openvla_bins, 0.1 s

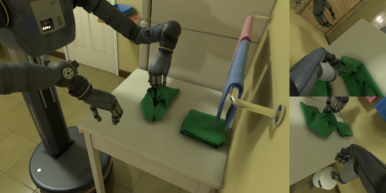R -135 74 703, -3 79 61, 98 -10 18, 34, tips 15 22 124, 21 71 125, 4 71 125, -12 71 122, -28 74 109. L 46 -57 853, 2 70 72, 47 -64 61, 0, tips 15 -47 121, 21 -58 125, 4 -56 123, -12 -54 122, -27 -57 110. Base. Camera 1422, 4 -79 -61

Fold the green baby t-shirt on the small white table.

128 128 128 128 128 128 90 128 128 128 128 128 128 128 128 128 128 128 128 128 128 128 127 129 127 128 128 128 0 128 128 128 128 128 128 128 128 128 128 128 128 128 128 128 128 128 128
